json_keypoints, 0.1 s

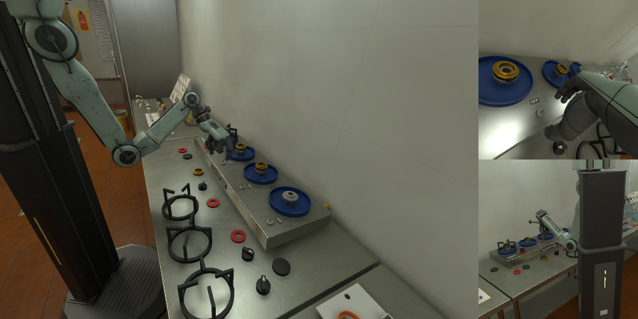R 521 227 142, 1 0 -100, 93 -37 1, 69, tips 19 12 149, 31 100 150, 9 100 150, -13 48 80. Base. Camera 689 -642 603, -8 87 -48, 99 11 4
{"arm": {"points": [519.5, 226.2, 262.3, 479.5, 242.9, 141.9, 562.3, 210.4, 142.7], "thumb": [19.3, 12.1, 149.0], "index": [30.6, 99.9, 150.2], "middle": [8.6, 100.5, 150.1], "ring": [-13.4, 48.3, 79.6]}, "base": [0.0, 0.0, 0.000]}

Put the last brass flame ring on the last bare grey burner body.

{"arm": {"points": [473.6, 236.9, 249.9, 433.2, 255.5, 129.9, 514.3, 219.0, 129.9], "thumb": [19.3, 12.0, 149.0], "middle": [8.6, 100.0, 150.2], "ring": [-13.4, 48.3, 79.8]}, "base": [-0.1, 0.0, 0.000]}
